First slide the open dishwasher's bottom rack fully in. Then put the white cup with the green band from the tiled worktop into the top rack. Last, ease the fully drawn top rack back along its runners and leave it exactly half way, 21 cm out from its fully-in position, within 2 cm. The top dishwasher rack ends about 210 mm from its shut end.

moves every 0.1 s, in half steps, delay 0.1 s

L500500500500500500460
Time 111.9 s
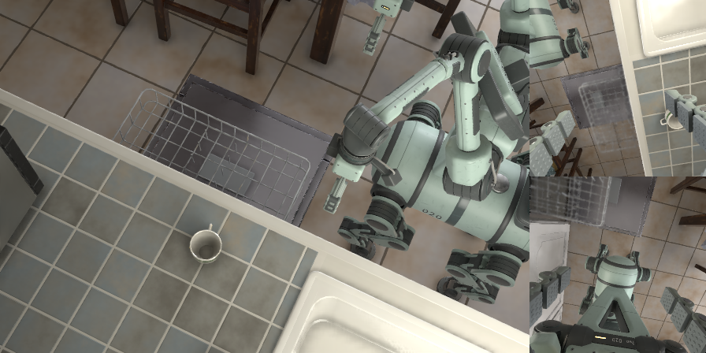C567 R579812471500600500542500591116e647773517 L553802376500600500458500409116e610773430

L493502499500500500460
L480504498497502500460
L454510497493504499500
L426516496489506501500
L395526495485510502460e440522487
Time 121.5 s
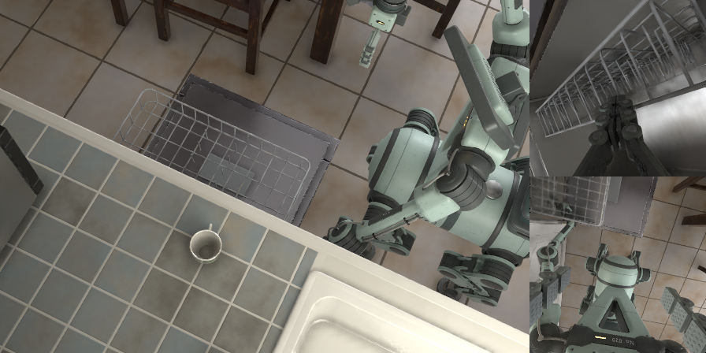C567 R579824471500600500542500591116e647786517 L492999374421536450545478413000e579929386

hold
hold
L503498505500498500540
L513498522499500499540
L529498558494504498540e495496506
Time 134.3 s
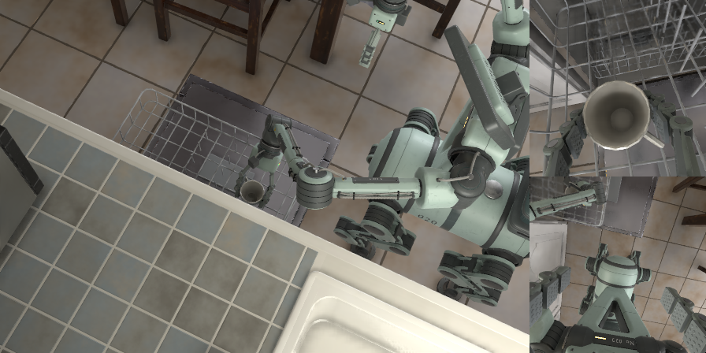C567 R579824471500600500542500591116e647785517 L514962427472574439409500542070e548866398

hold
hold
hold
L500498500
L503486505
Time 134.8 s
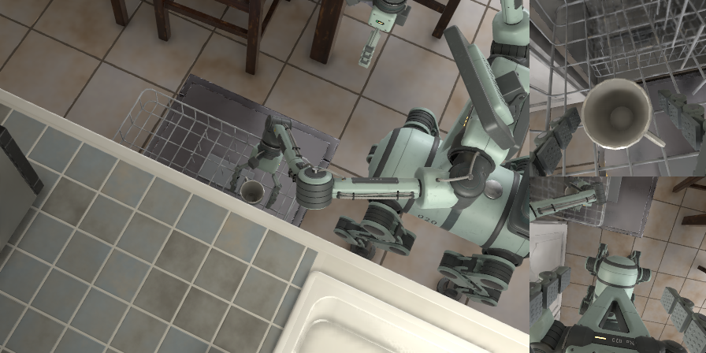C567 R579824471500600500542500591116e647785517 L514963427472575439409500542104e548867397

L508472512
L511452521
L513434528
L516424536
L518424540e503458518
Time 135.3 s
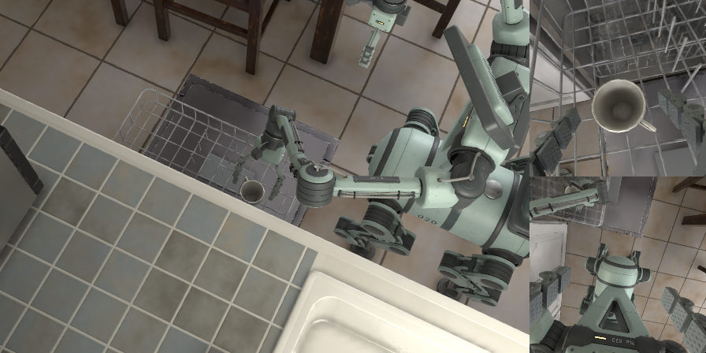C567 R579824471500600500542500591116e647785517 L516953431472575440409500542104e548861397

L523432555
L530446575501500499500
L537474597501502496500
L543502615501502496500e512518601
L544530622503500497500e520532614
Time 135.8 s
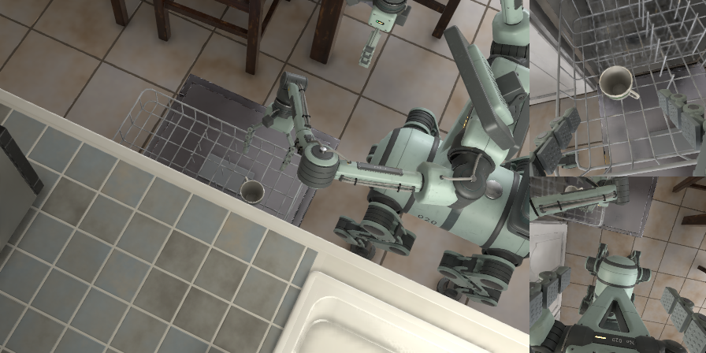C567 R579824471500600500542500591116e647786517 L523937450473576441410501543104e549855409

L543546618504500498500e528540610
L537558600506500500500
L529562582
L515556553506500502500
L503550524506500502500
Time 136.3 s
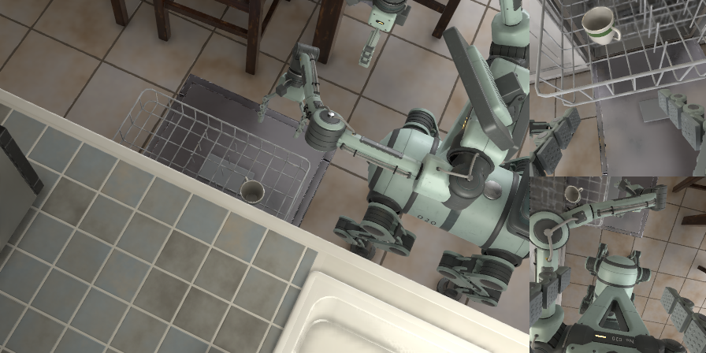C567 R579824471500600500542500591116e647786517 L534949479474577442409502542104e556867437

L490536496
L486522482501500501500
L489510485
hold
hold
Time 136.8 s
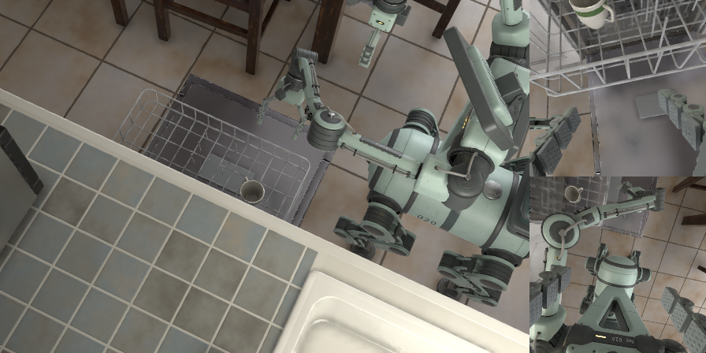C567 R579824471500600500542500591116e647786517 L533957480474578444409499542104e557872438

hold
L494500489
L489502477499498499500
L482502460497498500500
L477502448e482490463
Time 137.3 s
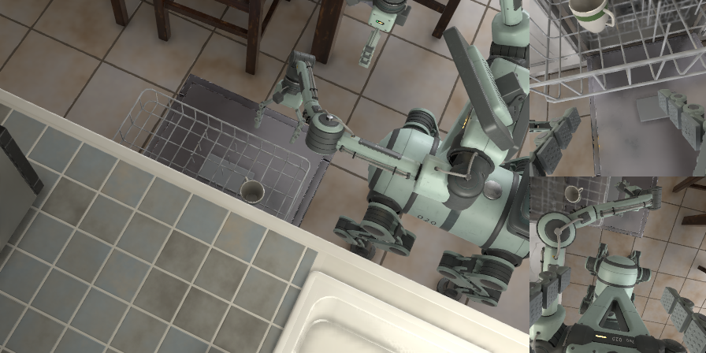C567 R579824471500600500542500591116e647786517 L531957476474578443409500541104e556872436

L471502442497500500500e483484459
L471500442497498500500
L469500438
L471500439499498501500
L472498441497498500500
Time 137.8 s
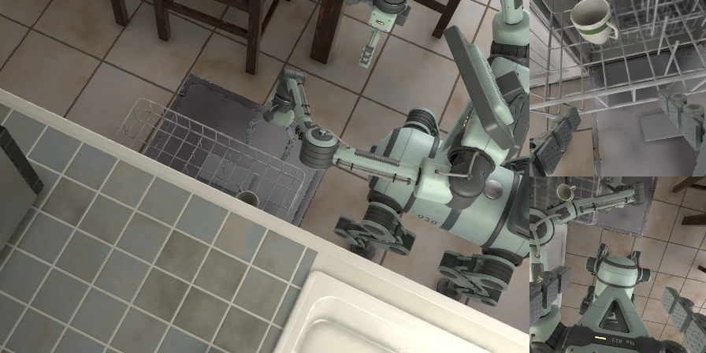C567 R579824471500600500542500591116e647785517 L523958460474577442409500541104e552869424

L471498442497498500500
L471498442e491488462
L472498441499498501500e492486461
L472496441497498503500e493492459
L472498441e495492458
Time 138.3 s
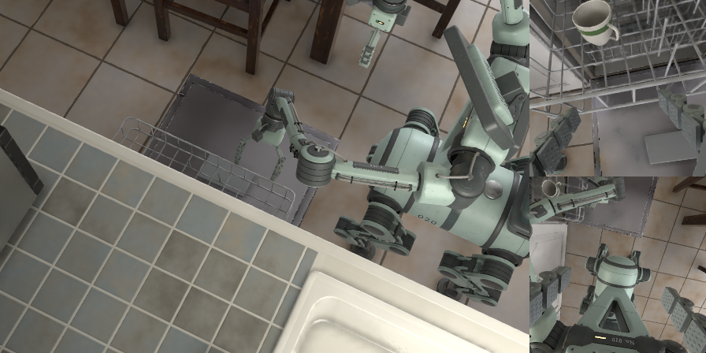C567 R579824471500600500542500591116e647786517 L516957444474576440408500540104e549866412

L471498442497498500500e496494462
L472498444e496492465
L472498444
L474498445499500501500
L479500457
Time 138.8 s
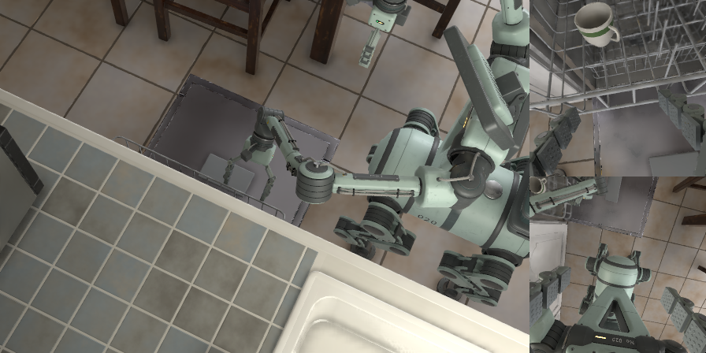C567 R579824471500600500542500591116e647786517 L508957428474575439408500539104e548864400

L488502474e499508480
L495500488499500501500e501512490
hold
hold
hold
L505498512500500500512
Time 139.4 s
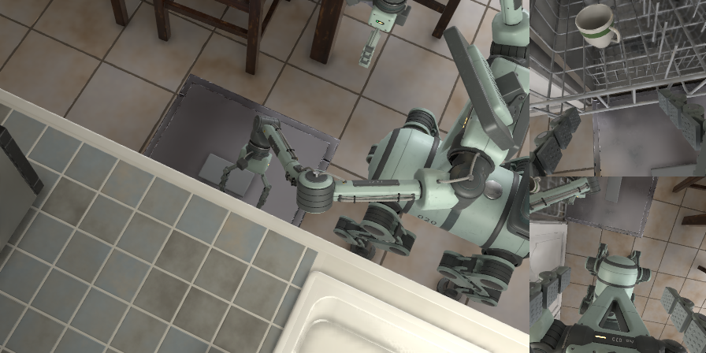C567 R579824471500600500542500591116e647786517 L506957423473574438408500539104e548865395

L512494526
L524486548501500499500
L532476566
L537452578e502480549
L538430581e505462549
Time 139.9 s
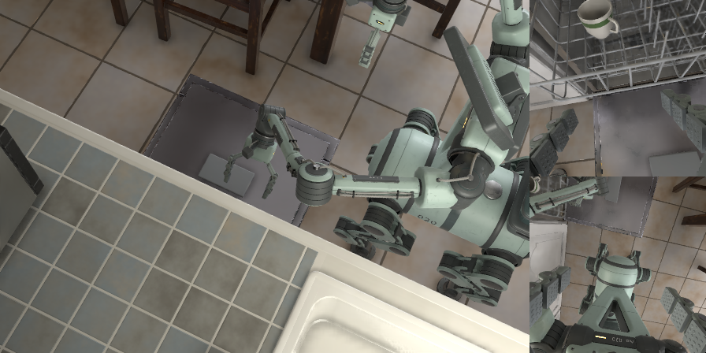C567 R579824471500600500542500591116e647786517 L511954433474574439408500539114e548864401

L531428567501502501500
L523438550
L513456530
L510476519
L503490508
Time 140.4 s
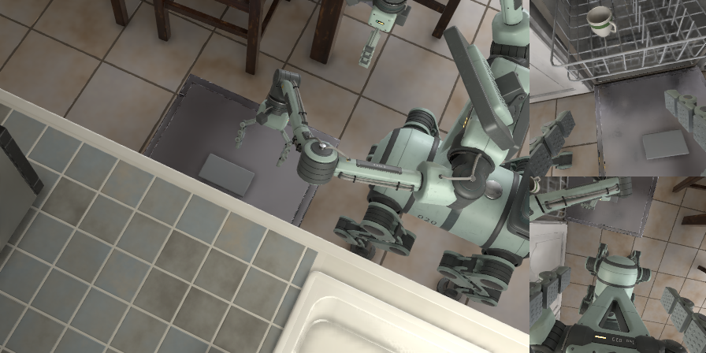C567 R579824471500600500542500591116e647786517 L518937449473575439408499540116e549856410

hold
hold
hold
hold
hold
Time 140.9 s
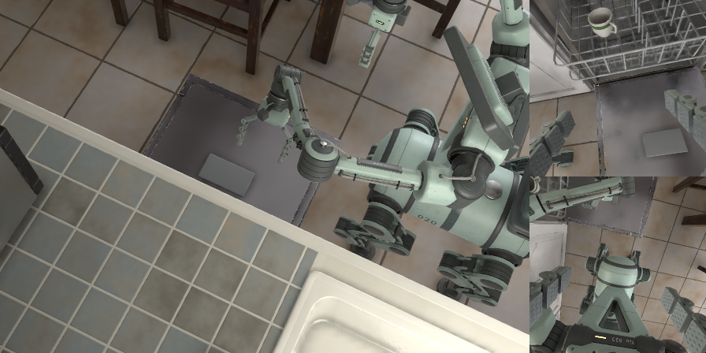C567 R579824471500600500542500591116e647786517 L519936450473575439408499540116e549856411

hold
hold
hold
hold
hold
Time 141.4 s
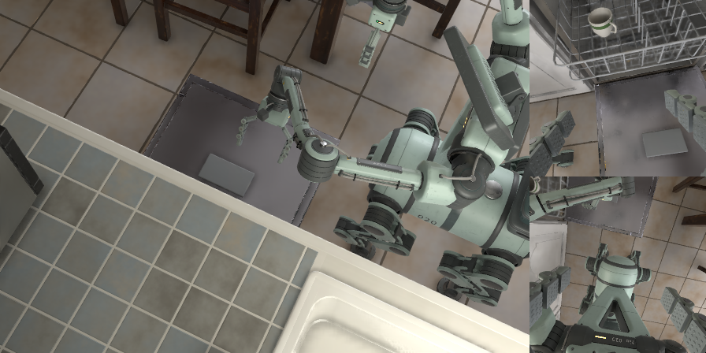C567 R579824471500600500542500591116e647786517 L519936450473575439408499540116e549856411

done
